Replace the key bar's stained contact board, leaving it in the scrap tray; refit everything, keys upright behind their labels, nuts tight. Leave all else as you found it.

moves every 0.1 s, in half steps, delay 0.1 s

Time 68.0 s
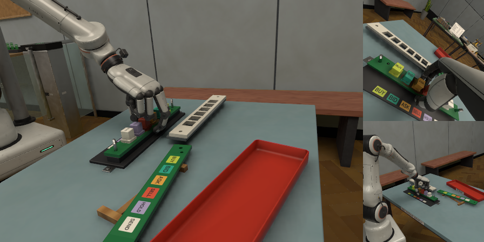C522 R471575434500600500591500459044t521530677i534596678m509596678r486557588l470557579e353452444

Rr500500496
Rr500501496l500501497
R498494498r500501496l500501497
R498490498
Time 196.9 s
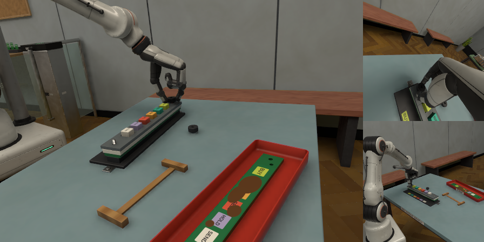C522 R487566472500600500598500521010t521545676i522591677m509561596r486557586l470557578e364455447

R500496500500530500500m500500496r500501496l500501497
R500498498498532500500m500500496r500501496l500501497
R500496498498532500500t506521494m500501496r499501496l500501497
R500496498498532498500
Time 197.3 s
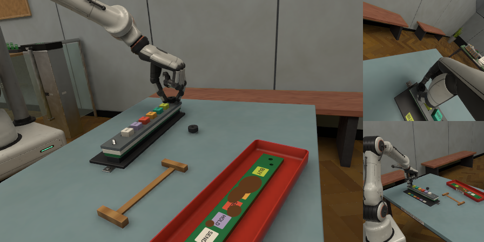C522 R487566472499600500600501498010t517545676i523591676m509562591r486558582l469558574e363455449

R500496498498532498500m500502498r499502498l500501498
R502496500500532500500
R502496500500532500500t509521493r500502499
R502496500498530500500
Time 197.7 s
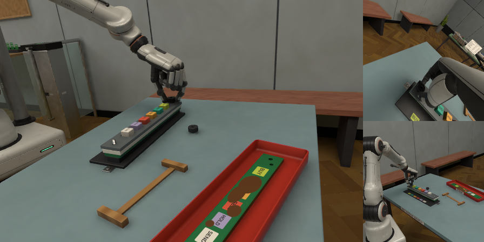C522 R487566472500600501597501477010t516545676i523589676m509564589r485560580l469559572e364455451

R502496500498520498500
Rt511522494i501487497
hold
hold
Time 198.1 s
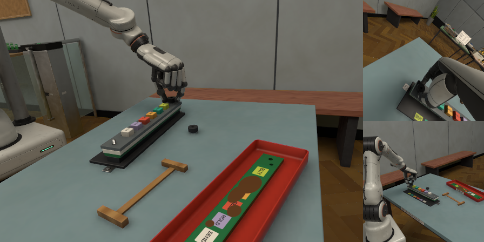C522 R487566472500600500594500467010t516545676i523589676m509564589r486560580l469559572e364456452

R498498498t513522493i501488496
hold
Rt513523493
R500498500
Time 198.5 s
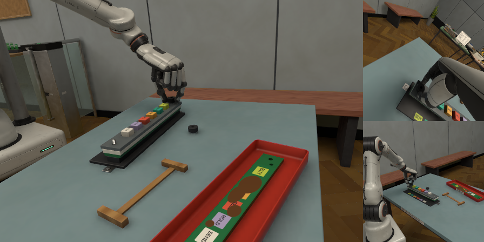C522 R487566471500600500594499467010t518545676i522589676m509564589r486560580l469559572e364456452

Rt511520494i501489497
R502498500500500500500t505509498i501495499
R504496502t500499500i500501500
Rt500499500
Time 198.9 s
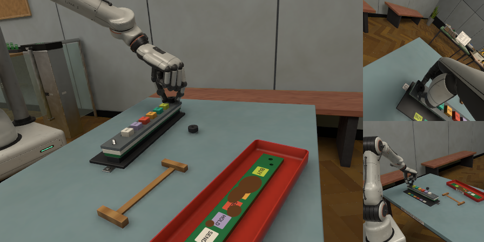C522 R487565471500600500594500467012t517543676i523589677m509564589r486560580l469559572e364456452

Rt501499500i500502500
Rt502500500i500503500
Rt502498499i500504500
R498486500t504492500i499506501m500499507r500500504l501498505
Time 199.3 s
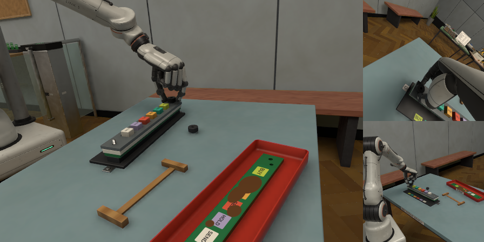C522 R488565472500600500594500467017t517540676i522593676m509564590r486560580l469559572e365456452

R498470500t506492500i499505501m500497510r500498505l500498504
R501452492500498500500i499504501m500497511r501497510l500497509
R505440480t502499501m499500508r500499506l500499505
R517446453m499502505r500500505l501500504
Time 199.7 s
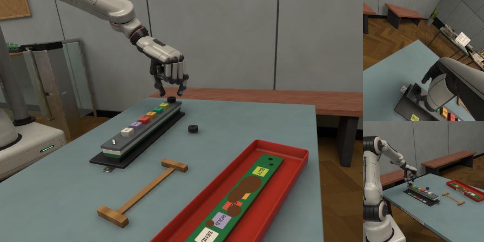C522 R488556470501600500595499468025t522533676i522598678m509560601r487558589l469556580e361455450

R531464422i500501500m499501503r499500503l501500502
R538486404m500500503l501500502
R540498400m500500502r500500503l500500502
R540514406r500500502l500500502
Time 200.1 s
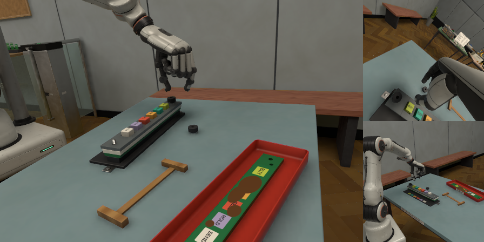C522 R496552451500600500595500468025t522534677i522600678m509561605r486558592l469556583e365456447

R538534408r500499502
R527556428l501499501
R517574451
R508574474
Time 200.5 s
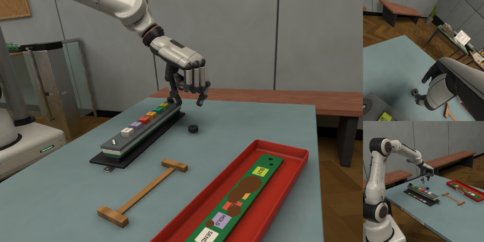C522 R504566434499600500595501468026t522534677i522600678m509561605r486557594l470555584e375459443

R501558490
R498534498
R496516500
R496506502
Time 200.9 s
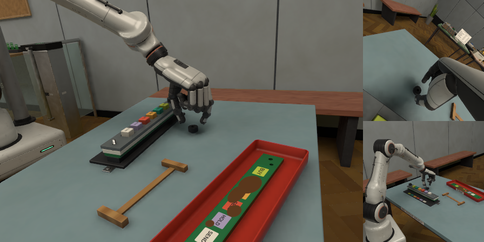C522 R504572434500600500595500468026t522534677i522600678m509561605r486557594l470555584e378461442

R498500500500498500500
R498498500
hold
hold
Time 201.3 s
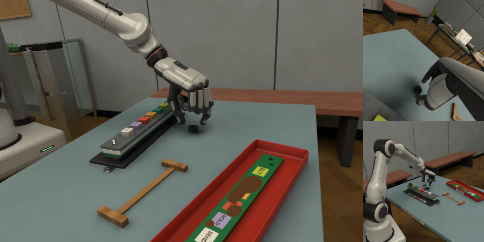C522 R504573434500600500595500468026t522534677i522600678m509561605r486557594l470555584e378461442

R498498500
hold
R498506500
R498516502t500503499i499500500
R498522502t500506499i500497500
R498522500
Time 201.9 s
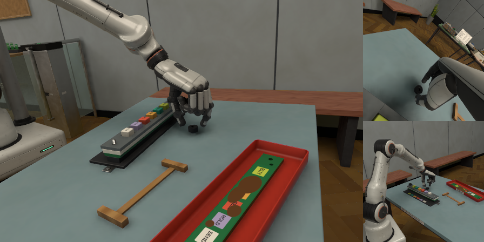C522 R504576434500600500595500468024t522535677i521600678m509561605r486557594l470555584e380462442

R498514500i500496500
R498506500t500503500i500496500
hold
Ri499496500
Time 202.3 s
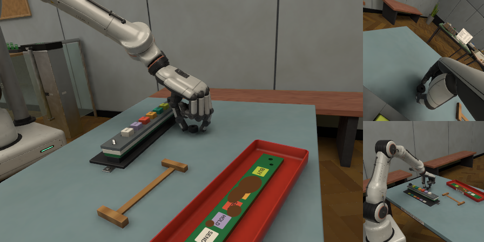C522 R504579434500600500595500468017t522540676i522596678m509561605r486557594l470555584e381463442

Rt499502500i499496500
Rt499503500i499496500
Ri500495500
Rt500499500i500498500
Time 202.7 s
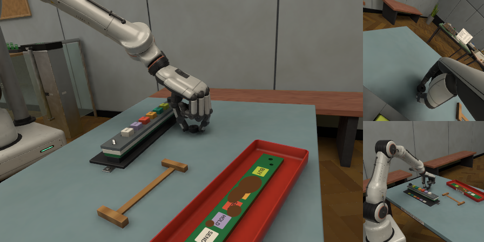C522 R504578434500600500595500468014t521542676i521593678m509561605r486557594l470555584e381462442

Rt501504499i501494498m500500499r500500498l500500499
Rt501508498i501491497m500500495r500500496l501500496
Rt501511497i501490497r500500496l501501496
Rt501512497m500500495r500500496l501501496
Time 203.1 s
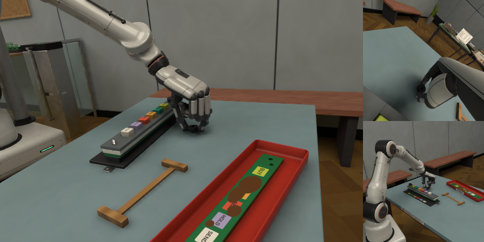C522 R504578434500600500595500468013t521542676i522590677m509562601r486557590l470556581e381462442

Rm500500496r500500496l501501496
Rt501510498m500500496r500501496
Rm500500496r500501496l501501497
Rm500500496r500501496l500501497
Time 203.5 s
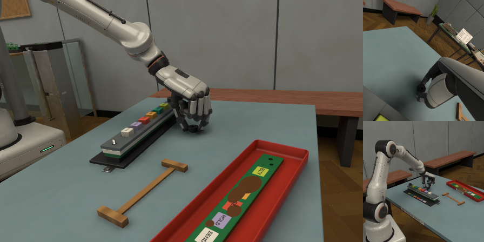C522 R504578434500600500595500468012t522542676i522590677m509562597r486557586l470557577e381462442

R496486498m500500496r500501496l500501497
R496470498m500500496r500501496l500501497
R490444493500498500500m500501496
R483422489500496500500r499502498l500501498
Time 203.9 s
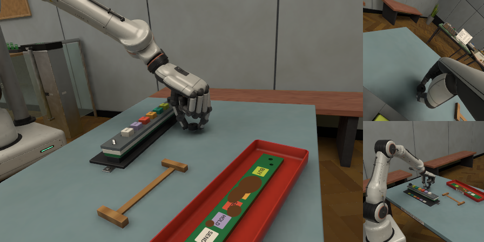C522 R504574434500600500595500469012t522542676i522590677m509562592r486558582l470558574e378461442

R464414474500494500500
R443428458500492500500m500501499r499502499l500501499
R425448447502490500500
R416470441502490502500
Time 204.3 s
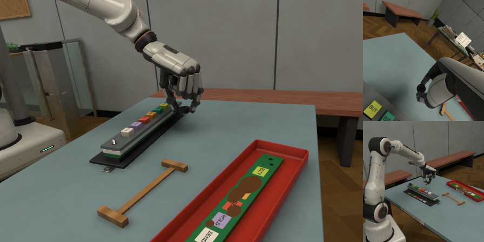C522 R495558427501600499596499474013t522542676i522590677m509563590r486560580l469559572e362455441

R412486434500490502500
R412496434500490502500
R410500434500492502500
R410502436500492502500
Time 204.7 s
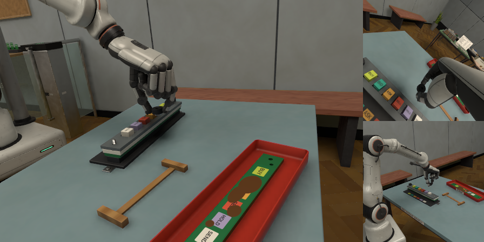C522 R476555413501600500598499481013t522542676i522590677m509564589r486560580l469559572e348452441

R412506436502492504500
R416510439502492504500
R435514452500494502500
R456520467
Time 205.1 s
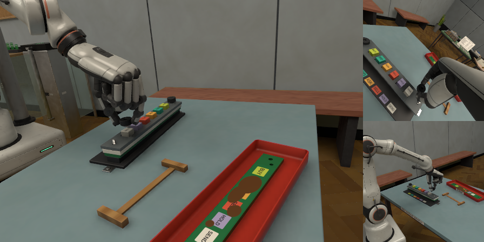C522 R458557400501600500599499487013t522542676i522590677m509564589r486560580l469559572e339451443

R475520482
R490512493
R496506500
R498504500
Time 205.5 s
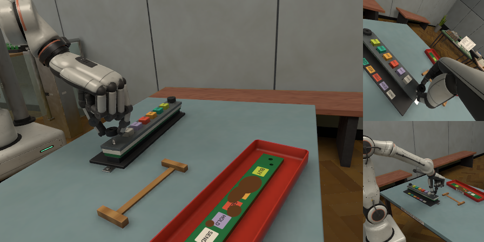C522 R454560397501600500599499487013t522542676i522590677m509564589r486560580l469559572e339451443

hold
hold
hold
R498502500
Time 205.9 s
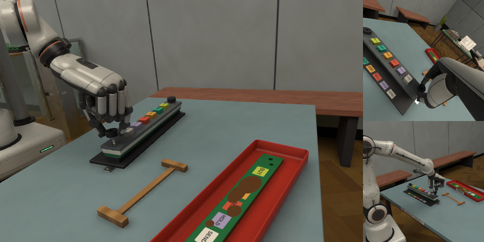C522 R454560397500600500599500487013t522542676i522590677m509564589r486560580l469559572e339451443

R498506500
R498510500
R498510500
R498510500
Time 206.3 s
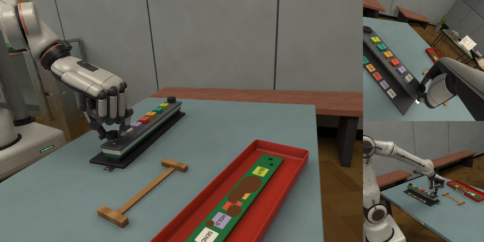C522 R454562397500600500599500487013t522542676i522590677m509564589r486560580l469559572e340451442

R498510500
R498506500
R498502500
hold
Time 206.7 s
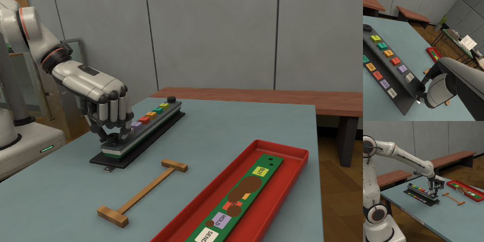C522 R454564397500600500599500487013t522543676i521591678m509564589r486560580l469559572e341451442

hold
hold
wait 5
R498498498500514500500
R498500498500528500500
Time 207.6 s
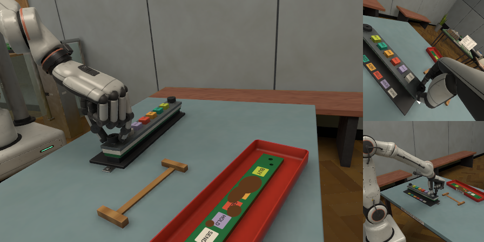C522 R454564397500600500599500483013t522543676i521591678m509564589r486560580l469559572e340451442

R498500498500532500500
R498500498498530500500
R498498498498524500500t500506499i501495499
Rt500501500i500499500
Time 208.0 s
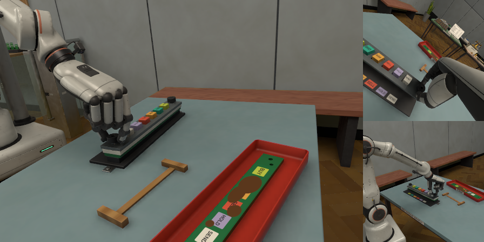C522 R453564397500600500593500462013t523543676i521591678m509564589r486560580l469559572e338451443

Rt500499500i500501500
Rt500499500i500502500
Rt499498500i500502500
R500500500t499498500i500503500
R500500500t499491500i500508500m500500503r500498503l500499502
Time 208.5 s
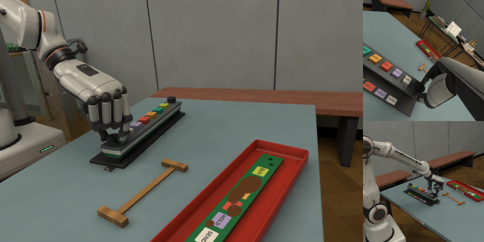C522 R453564397500600500592500461017t523540677i522593678m509564589r486560580l469559572e338451443

Rt499492500i500507500m500499508r500499505l501497507
Rm499500510r500499505l500498505
Rm499500509r500499509l502496505
R488498493500498500500m500499507l501499506
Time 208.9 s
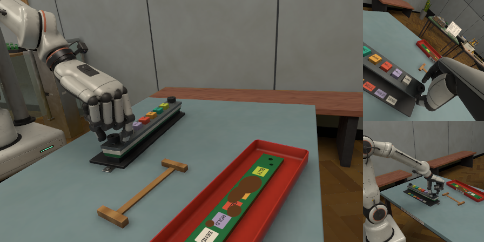C522 R454564397500600500592500461028t522532677i522601678m509563598r486559585l469557578e338451443

R463498484500496500500m500498506r500499507l501499506
R449500483500494500500m500499504r500500503
R454500495500494500500r500500502
R464500506500494500500
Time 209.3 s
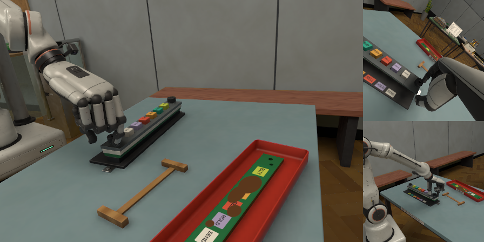C522 R446564394500600500594500465028t522532677i522602678m509561604r486557593l470555584e333451446

R469500514500494500500
R477500521i500498500m500500501l501500501
R486500527502494502500
R496500532502492502500i501498500
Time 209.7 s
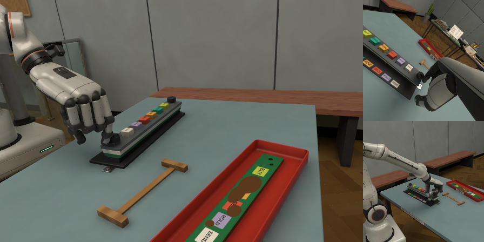C522 R440564397501600499595499467028t522532677i521601678m509561605r486558594l470555584e327452449

R508502533
R516502527500494500500i500504501
R525502520500492500500i500507501
R529502510502492502500i499509502
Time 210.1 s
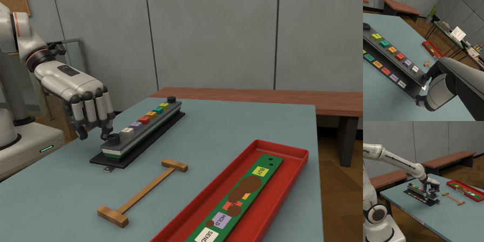C522 R442564403501600499596499472025t522532677i522595677m509561605r486558594l470555585e327452449

R532500498502494502500i499510502
R531500488500494500500i498512502
R528500476i497512501
R518500465500496500500i497509500
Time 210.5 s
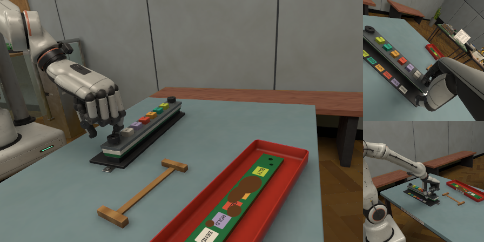C522 R449564403500600500597500477030t522532677i523605679m509561606r486558594l470555585e333451446

R507500460500496500500i497503499
R496500464500496498500i498498499
R488500467500496498500i499496500
R480498475500496500500i500495500
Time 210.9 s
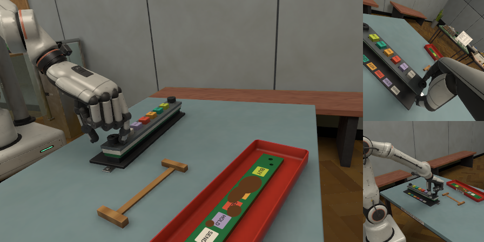C522 R449565396500600500598500481031t522532677i520608678m509561606r486558594l470555585e337451444

R473498482500496500500i501494500
R470500492500494500500
R470500502500494500500
R473500512500496500500i501495499
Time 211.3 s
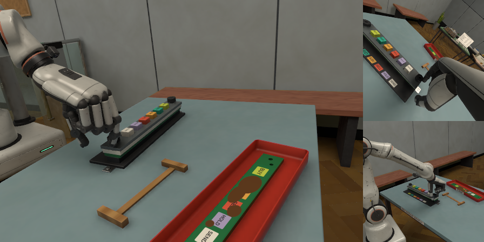C522 R443565393501600500599499485030t522532677i520604678m509561605r486558594l470555585e335451446

R479500521500494502500
R486502527500494502500i502495499
R498502532500494502500
R508502533502492502500
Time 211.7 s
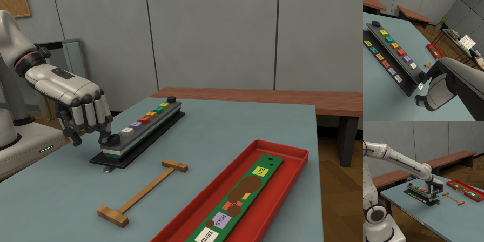C522 R439564397501600499599499488026t522532677i522596677m509561605r486558594l470555585e330451448

R516502527502492500500i500505502
R525502518500494500500i500507502
R530502508500494500500i499509502
R530500498500494500500i498511502
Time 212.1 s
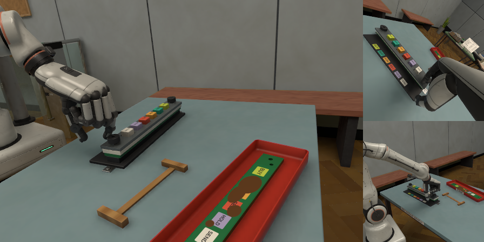C522 R443565403501600500600499493024t522532677i523593677m509561605r486558594l470555585e332451447

R529500484500496500500i497511502
R530500474500496500500i497509501
R530502462500496500500i497506500
R522502467i498500499
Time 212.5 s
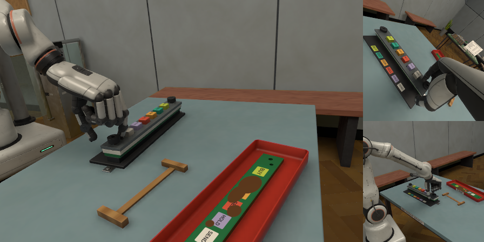C522 R450565400500600500600500498031t522532677i521607679m509562606r486558594l470555585e340451442

R511500485i499498499
R502500496500500500500i500497499
Ri501496500
Ri501496500
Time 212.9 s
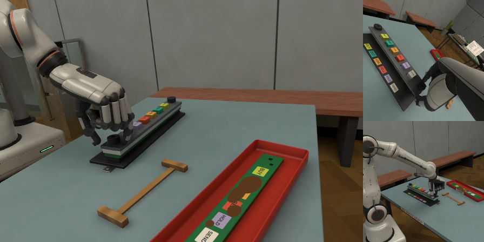C522 R452565396500600500600500499030t522532677i521604678m509561606r486558594l470555585e342451440

R496498500
R492500497
R490500493
R490500493
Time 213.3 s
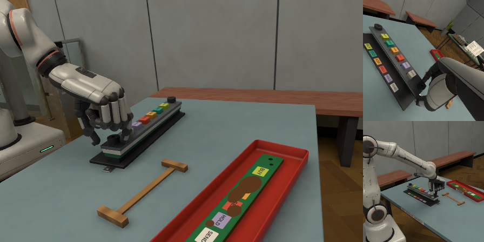C522 R451565396500600500600500499029t522532677i522602678m509561605r486558594l470555585e342451441

R490500493
R488500493i500497499
R489500491i500496499
R489500491i500495499
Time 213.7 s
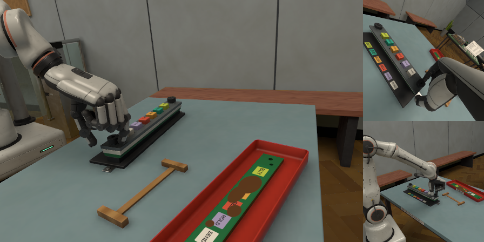C522 R449565394500600500600500499030t522532677i521605678m509561606r486558594l470555585e341451441

R491500491i500494499
R490498493i500493499
R488498493
R486500495i501493499
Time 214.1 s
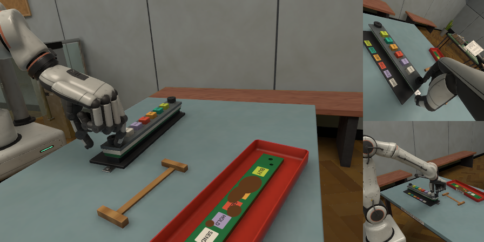C522 R448565392500600500600500499029t522532677i521603678m509561605r486558594l470555585e341451441

R486500495
R488498497
R488498499i501495500
R486498501
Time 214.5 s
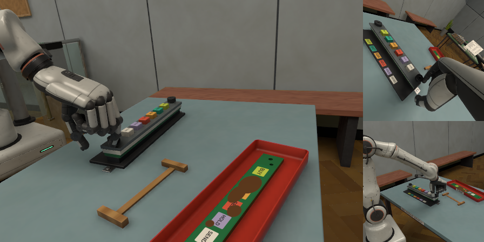C522 R446565391500600500600500498027t522532677i521600677m509561605r486558594l470555585e340451442

R486498501
R488500503i500498500
R488500505i500499500
R488500505
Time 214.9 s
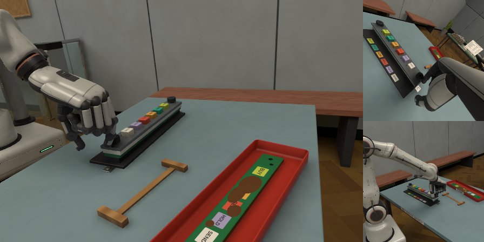C522 R443565392500600500600500498027t522532677i521599678m509561605r486558594l470555585e338451443

R490500507
R491500509i501500500
R491500509i500501500
R491500511
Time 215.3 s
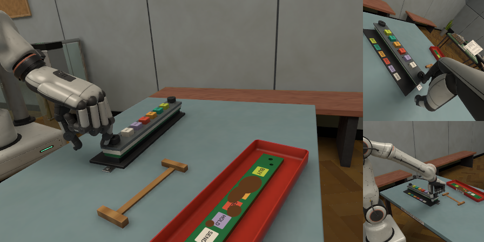C522 R441565393500600500600500498026t522532677i522598678m509561605r486558594l470555585e336451445

R493500514i500503500
R497500514
R497500512i500505501
R499500512
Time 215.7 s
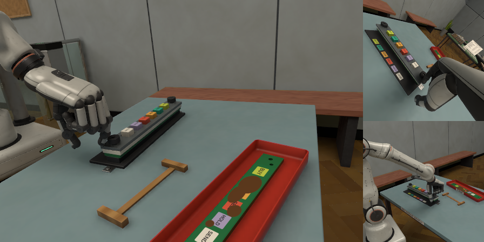C522 R439565395500600500600500498026t522532677i522596677m509561605r486558594l470555585e334451446

R501500514i500507501
R503500514i500508501
R503500512i500510501
R505500510i499510501
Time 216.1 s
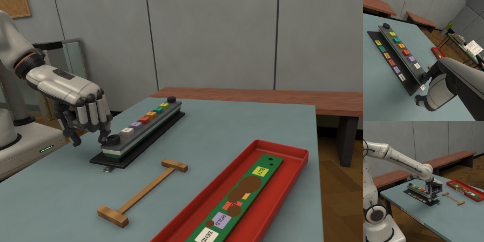C522 R439565398500600500600500498026t522532677i522596677m509561605r486558594l470555585e333451447

R507500508i499511501
R509500509i498511501
R509500509i498512502
R511500509i498513502
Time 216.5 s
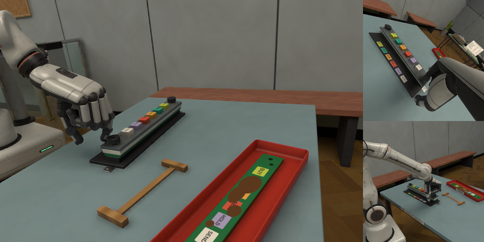C522 R440565400500600500600500499026t522532677i522597677m509561606r486558594l470555585e332451447

R514500507i498514502
R514502505i498514501
R516500503i498515501
R516500499
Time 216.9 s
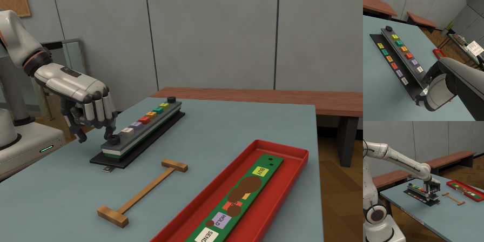C522 R441565402500600500600500499026t522532677i522598678m509561606r486558594l470555585e333451447

R518500497i498515501
R516500495
R516498493i497512500
R515498491i497510500
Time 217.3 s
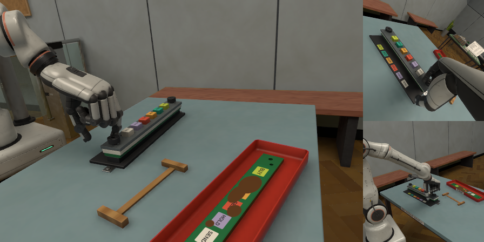C522 R444565403500600501600500499029t522532677i522603678m509561606r486558594l470555585e335451445

R515498491
R512498495
R512498499i496512501
R512498503i496513501
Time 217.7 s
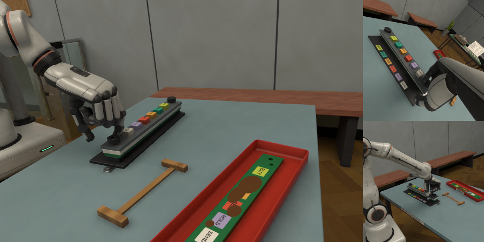C522 R447565403500600500600500499032t522532677i520610679m509561606r486558594l470555585e336451445

R505500508i499502500
R501498508i501495500
Ri502492500
Ri502491500
